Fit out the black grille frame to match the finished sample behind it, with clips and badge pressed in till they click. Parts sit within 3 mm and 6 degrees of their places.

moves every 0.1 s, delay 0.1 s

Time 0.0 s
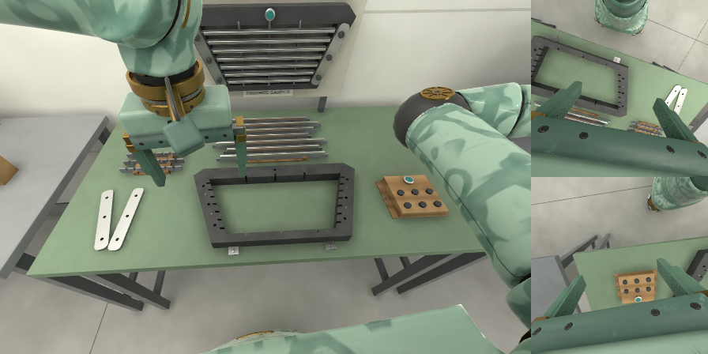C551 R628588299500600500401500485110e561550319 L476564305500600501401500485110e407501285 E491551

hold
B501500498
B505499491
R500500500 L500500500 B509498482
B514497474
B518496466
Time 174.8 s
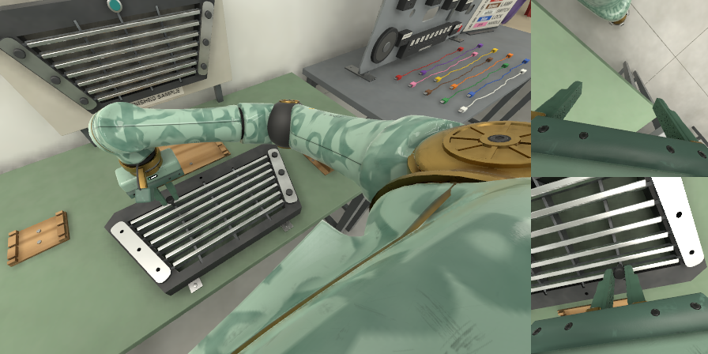C553 R439614321501600500415501448018e511570338 L395606225499600501454501411109e388544152 E456553

R452500474e455496468
R457501477e461496468
R463504480
R472507485501500500500
R478507489501500499500
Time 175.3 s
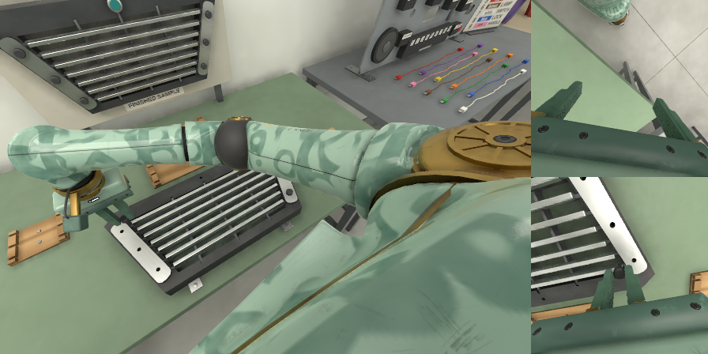C553 R417616309502600500415501448018e489568322 L395606225499600501454501411109e388544152 E456553

R488505494
hold
hold
R501500501500500500500
hold
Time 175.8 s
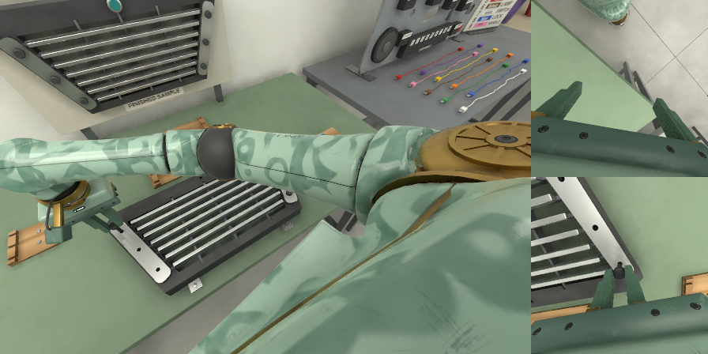C553 R413617306503600501415503447018e483566315 L395606225499600502454501411109e388544152 E456553

hold
hold
R500501501500500501500
R500504501499500502500
R500505500
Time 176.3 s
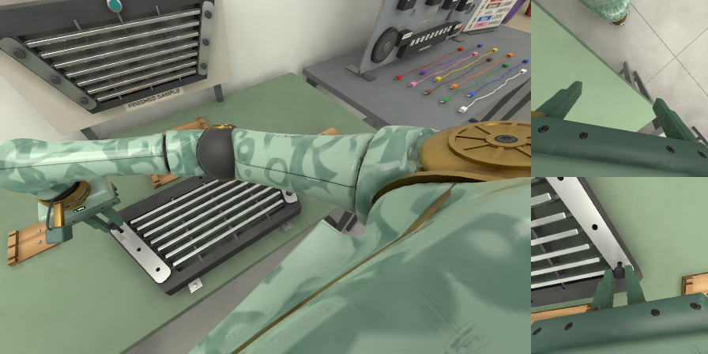C553 R413618307502600501415502447018e483566315 L395606225499600502454501411109e388544152 E456553

R500505500
R500505500
R500506500
R500506500
R501506500
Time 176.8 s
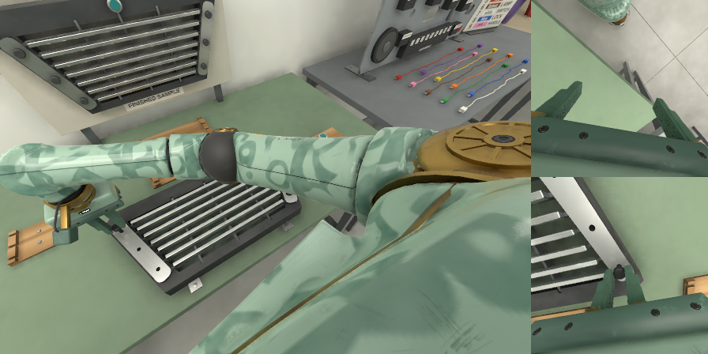C553 R412621307501600500415501448018e484568315 L395606225499600502454501411109e388544152 E456553

R501506500
R500506500500500501500
R500505500
R500504500
R500504500
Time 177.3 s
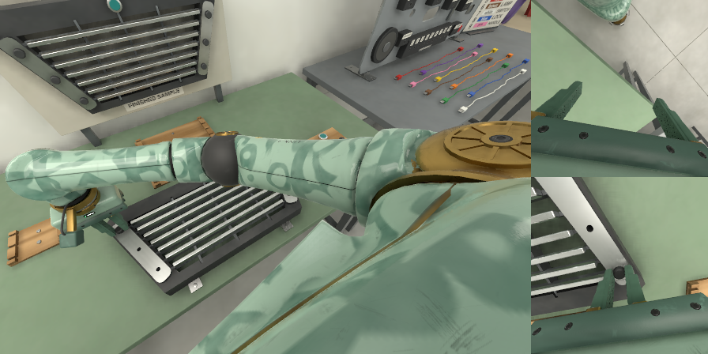C553 R413624307501600500415501447018e484570315 L395606225499600502454501411109e388544152 E456553

R500504500
R500504500
R500505500
R500507500
R500508500
R499500500
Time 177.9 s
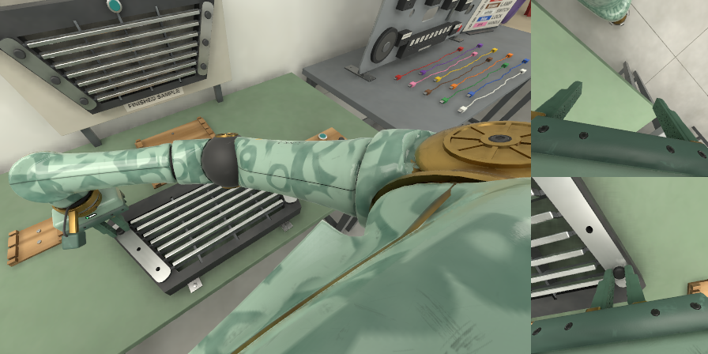C553 R412625307501600500415501447018e484570314 L395606225499600502454501411109e387544152 E456553

hold
hold
hold
hold
hold
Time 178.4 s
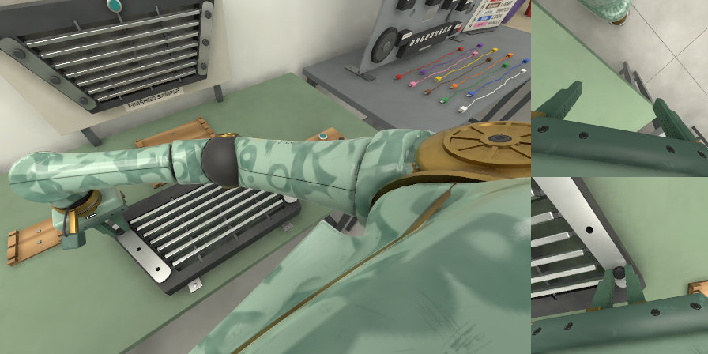C553 R413625307501600500415501447018e484570314 L395606225499600502454501411109e388544152 E456553

R499499500
R499498500
R499497500
hold
hold
R500499500
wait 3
R500500500500500500510
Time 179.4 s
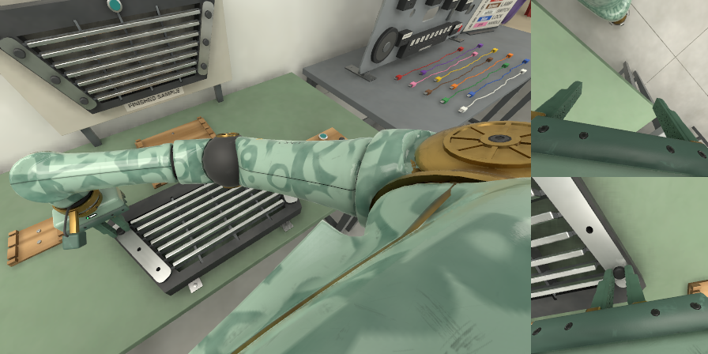C553 R413625307501600500415501447018e485570314 L395606225499600502454501411109e388544152 E456553

R500500500500500500506
hold
hold
R501496500
R500489500
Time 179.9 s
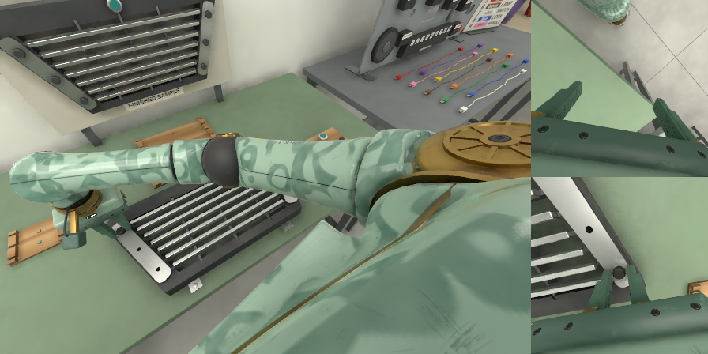C553 R413624306501600500415501447024e485570314 L395606225499600502454501411109e388544152 E456553

R506483503
R520483509
R535487516
R546494521500500499500
R552499523500500499508
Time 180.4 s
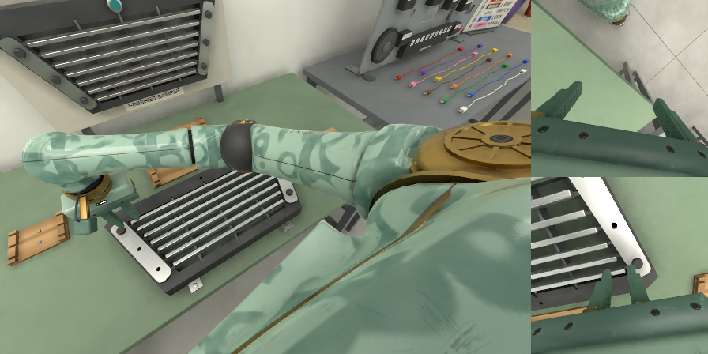C553 R425618312500600501415500447024e495571326 L395606225499600502454501411109e388544152 E456553

R553500523
R552500523
R552500524e549503524
R552500524e550503520
R552500524e551500517
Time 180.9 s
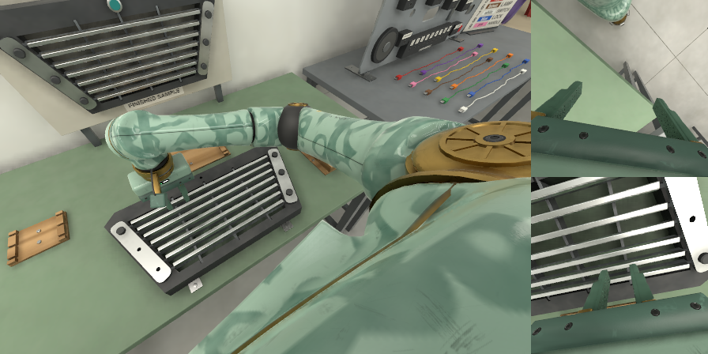C553 R448617323500600501415500448032e516572339 L395606225499600502454501411109e388544152 E456553

R553500524e553497514
R553500524e553495510
R552500524e554494507
R552500524e554492503
R552500523e554490500
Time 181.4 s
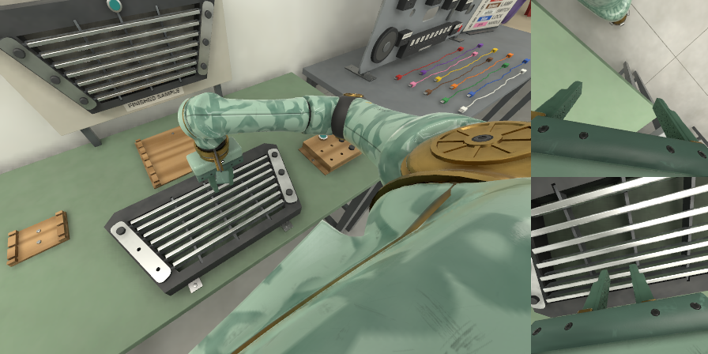C553 R475617335500600501415500448032e543571345 L395606225499600502454501411109e388544152 E456553

R551500523500500499500
R552500524
R551500524
R551500524
R550500523
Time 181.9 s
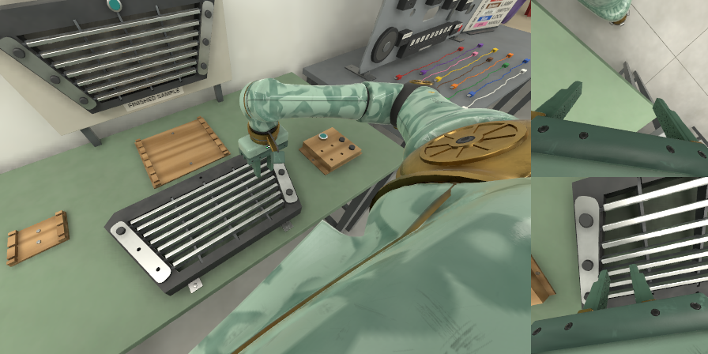C553 R504617349500600501415500448032e576561341 L395606225499600502454501411109e388544152 E456553

R550499523
R550499523
R551500524
R551500524
R550500524
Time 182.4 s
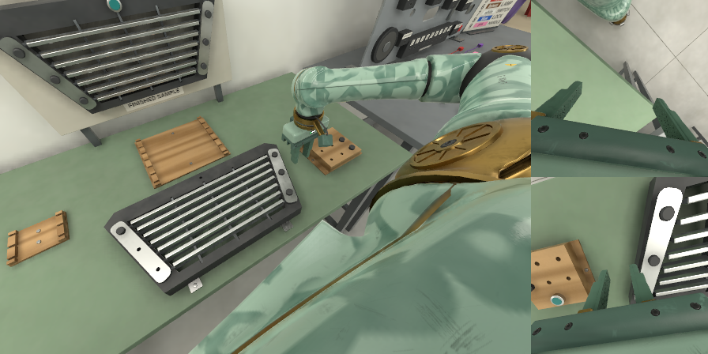C553 R530617361500600501415501448032e595542333 L395606225499600502454501411109e388544152 E456553

R550499523
R551499523
R551500523
R550500524
R549502523
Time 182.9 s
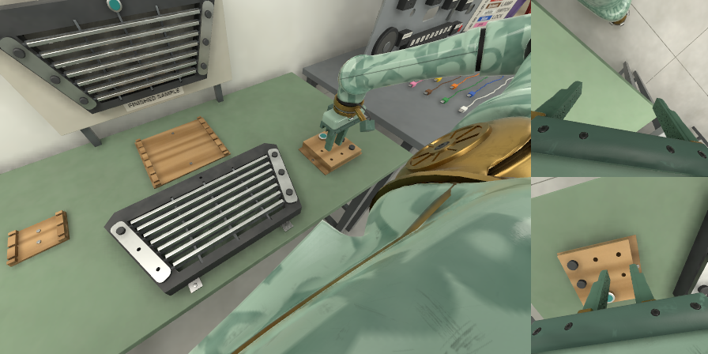C553 R554617372500600501415501448032e600528328 L395606225499600502454501411109e388544152 E456553

R543505520
R534509516501500498500
R522510510502500497500
R511506504
hold
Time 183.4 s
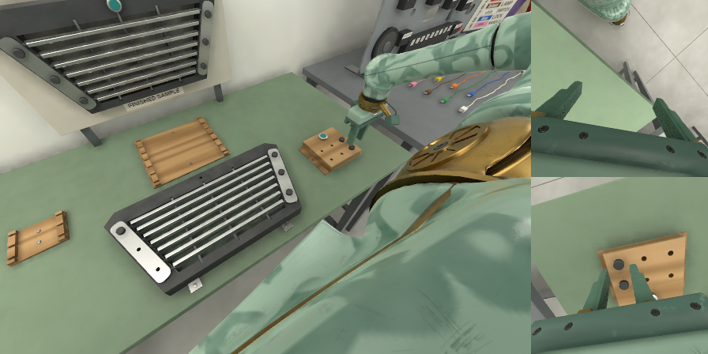C553 R572621380502600503415503448032e601526326 L395606225499600502454501411109e388544152 E456553

R500499500
hold
hold
R499506500499500501500
R499513499498500502500
R500517499498500502500
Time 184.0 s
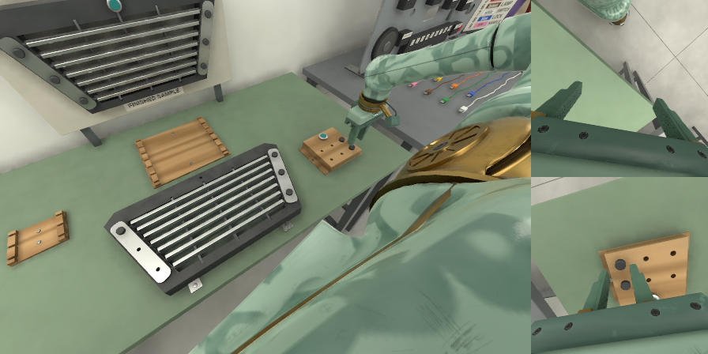C553 R572621380502600502415503448032e601526326 L395606225499600502454501411109e388544152 E456553

R500515500
R500510500
hold
hold
R500500500
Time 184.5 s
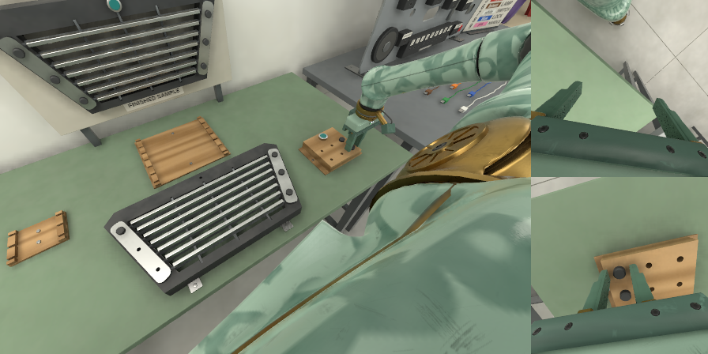C553 R572628380500600501415501448032e600530328 L395606225499600502454501411109e388544152 E456553

R500500500500500500468
hold
hold
hold
R500495500
R500487500
